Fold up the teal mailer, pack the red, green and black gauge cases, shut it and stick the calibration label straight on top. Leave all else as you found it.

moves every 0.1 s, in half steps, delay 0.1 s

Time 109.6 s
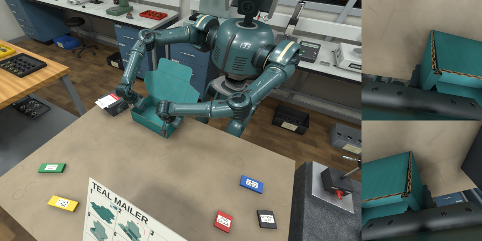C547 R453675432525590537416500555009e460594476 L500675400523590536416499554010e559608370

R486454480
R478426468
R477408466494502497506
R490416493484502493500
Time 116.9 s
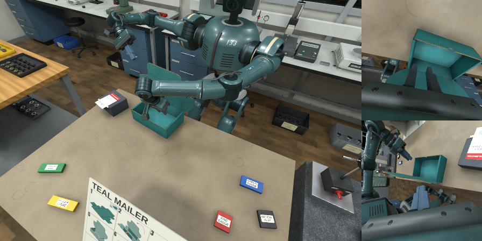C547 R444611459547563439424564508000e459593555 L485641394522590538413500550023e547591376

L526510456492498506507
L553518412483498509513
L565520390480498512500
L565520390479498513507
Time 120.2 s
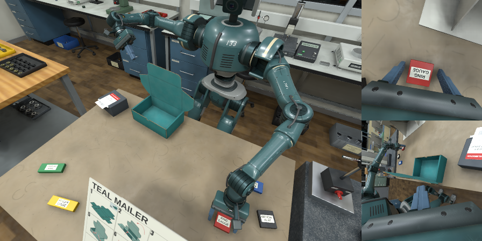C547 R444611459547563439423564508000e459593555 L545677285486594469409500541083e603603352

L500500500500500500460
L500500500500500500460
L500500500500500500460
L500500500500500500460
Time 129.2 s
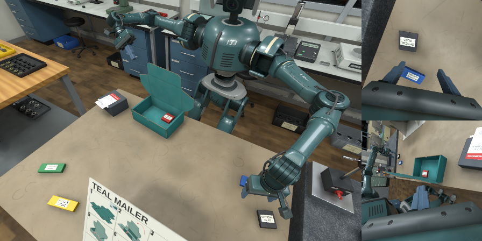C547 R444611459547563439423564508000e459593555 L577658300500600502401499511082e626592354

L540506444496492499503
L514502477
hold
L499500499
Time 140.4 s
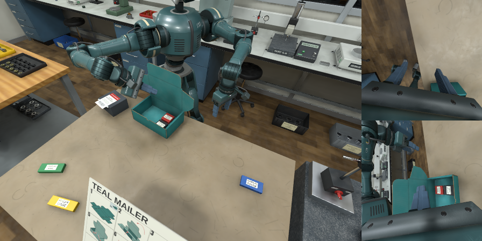C547 R480611392572563528471564429000e392594432 L554641395500600500422500437070e581586464

hold
hold
R461524471492534503510
R423546441485568507515
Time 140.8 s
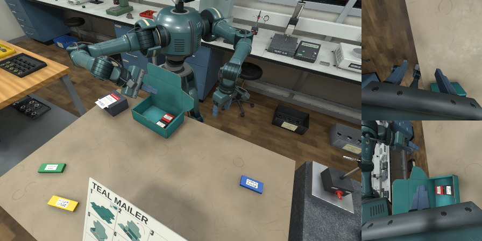C547 R479612391573564526469563429000e392594433 L554641395500600500422500437070e581586464

R400554430482582510500
R399554429483584514515e470532588
R399554429486584517500e478524577
R395554430489582517507e484508562
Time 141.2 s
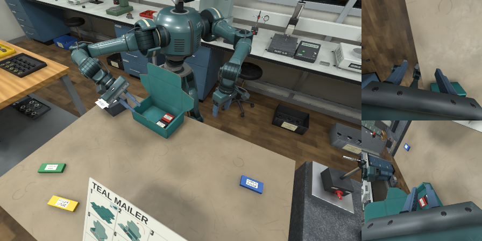C547 R458623376566570473427551454022e384601451 L554641395500600500422500437070e581586464

R390554435490582518500e491492541
R389552439493582521507e495486520
R388554440496582521500e499486499
R386554442499584521507e504486473
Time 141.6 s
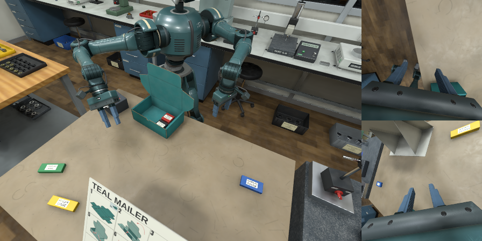C547 R435635362528574439407537503037e381601461 L554641395500600500422500437070e581586464

R388554446503584523500e512484445
R388554449507584521508e520486425
R389554453510582518500
R389554456513584518507
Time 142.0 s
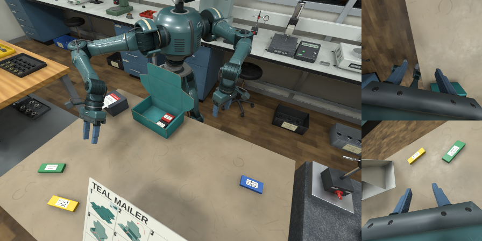C547 R411646351479577440422524557052e384598451 L554641395500600500422500437070e581586464

R393554460516582518500
R401550464516578515507
R422540474514564511500
R443528481513550507500
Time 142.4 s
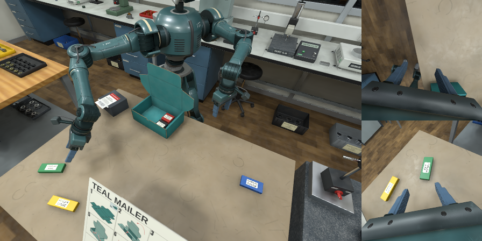C547 R389657343444577471464509593066e394594430 L554641395500600500422500437070e581586464

R453524485513544504500
R459522485510540504500
R470518488506528503500
R487508493503512500500
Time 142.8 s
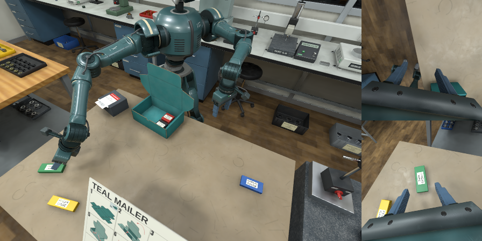C547 R379663339436577496495501600066e409595414 L554641395500600500422500437070e581586464

R497502497
hold
hold
R477532497
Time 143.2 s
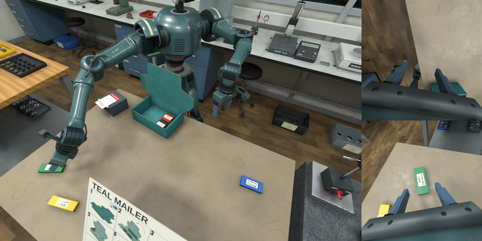C547 R378663339436577498497500600066e413597411 L554641395500600500422500437070e581586464

R453560496
R450562496
R459548496
R476528499
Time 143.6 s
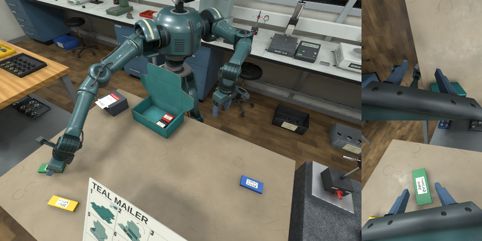C547 R369674338436577499498500600066e419604408 L554641395500600500422500437070e581586464

R492512500
hold
R500500500500500500460
R500500500500500500460
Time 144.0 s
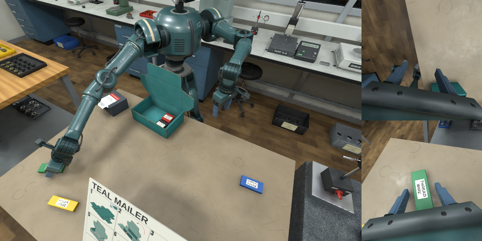C547 R367677338436577498497500600066e423610407 L554641395500600500422500437070e581586464

R500500500501500501460
R499500499500500503460
R500500500500500500460
R500500500500500500490
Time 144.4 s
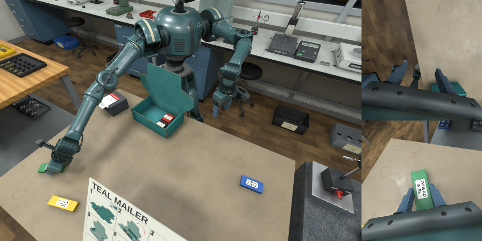C547 R367677338435576498497500600039e424610407 L554641395500600500422500437070e581586464

R500500500500500500490
R500500500500500500490
hold
hold
hold
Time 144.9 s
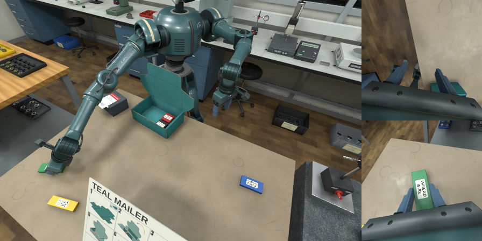C547 R367677338436577499497500600039e424610407 L554641395500600500422500437070e581586464

hold
R501466499 L517464511
R510438498 L533430521
R540444502 L543412525
R576474499 L540414525
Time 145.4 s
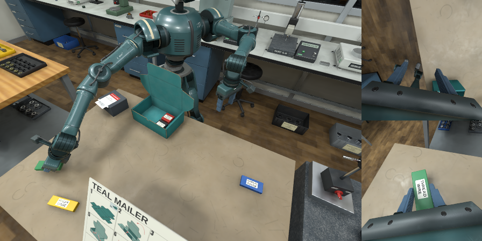C547 R369668338436577498497500600039e419604408 L558631398500600500422500437070e585582466

R602492496 L540416522
R610498499e513480490 L537424522
R617496503 L524450515
R617494506
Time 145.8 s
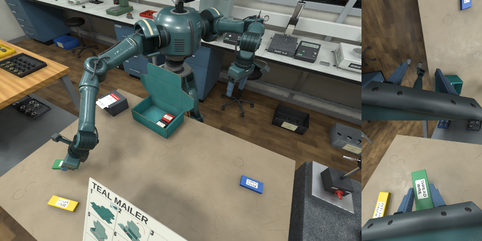C547 R391666338435576498497500600039e417597409 L566614403500600499422499437070e591573471

R613492510
R613488513
R613482519
R613480521
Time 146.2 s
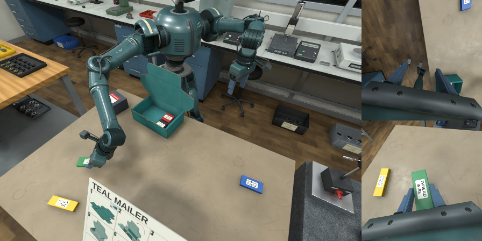C547 R415664340436576498497500600039e421595406 L566613403500600500422500437070e591572472

R611480527 L500500500
R611480530e537486483
R612482531e545486485
R609484531e551492482
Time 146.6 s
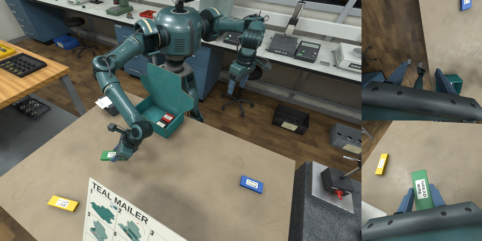C547 R439659346436576498497500600039e428593403 L566613403500600500422500437070e591572472

R612486531e555496484
R604488529e556498485
R564496521e541500490
R521500507
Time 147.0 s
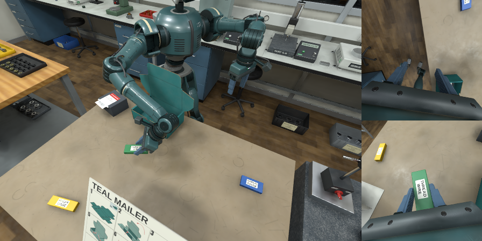C547 R462657353436576498497500600039e440591399 L567613403500600500422500437070e591572472

R500500500
hold
B500500499
B499500494
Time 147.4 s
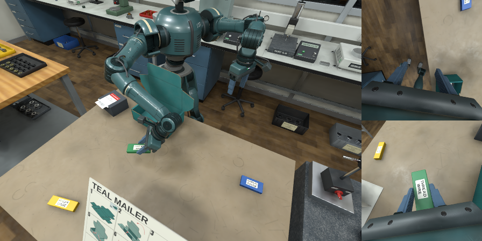C547 R462657353436577499498500600039e442591399 L566613403500600500422500437070e591572472

B497499485
B495497474
B494496464
B492495454
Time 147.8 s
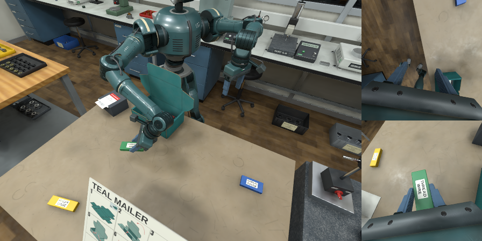C547 R452657356436577502503500600039e436591402 L559613400500600500419500442070e588572469

B490495445
B488494437
B487494431
B487493426
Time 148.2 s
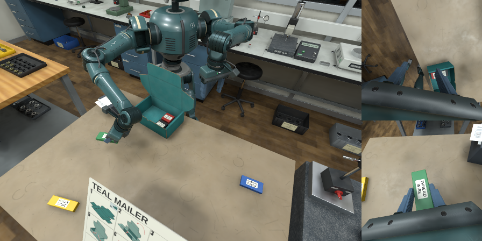C547 R421657369437577513520500598039e414591416 L534613394500600500410500457070e575572457

B486493422
B486493420
B485493421
B485492421
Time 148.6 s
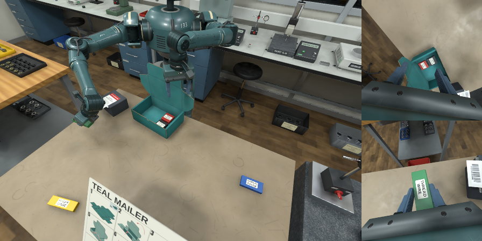C547 R383657395442577527542500591039e388591441 L498613393500600500402500479070e554572445

B486493424
B487493427
B488494433
B489494440
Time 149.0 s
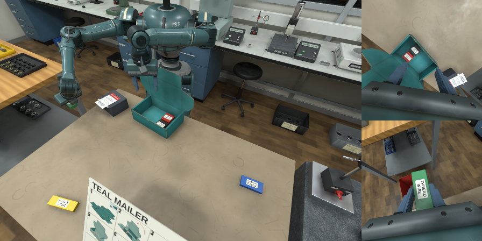C547 R353657428450577540562500579039e368591473 L465613400500600500400500501070e531572438

B491495448
B493496458
B494497467
B496498477
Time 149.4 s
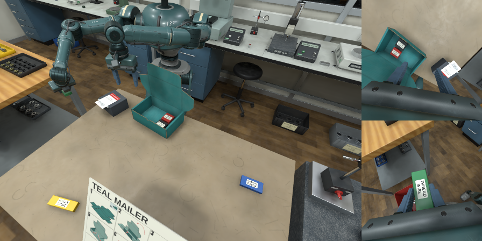C547 R338657452456577547572500569039e358591496 L445613408500600500401500516070e514572436

B498499489
hold
hold
hold
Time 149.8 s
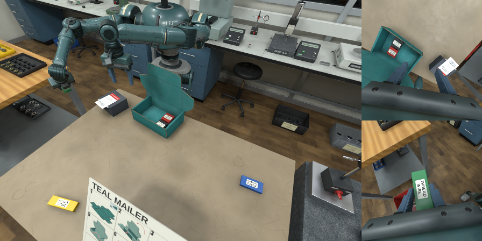C547 R335657457457577548574500567039e357591503 L441613410500600500402500519070e509572436

hold
R507498499499496499500 L507502499
R546492484494480494500 L548512483
R589484467490462490500 L589524467
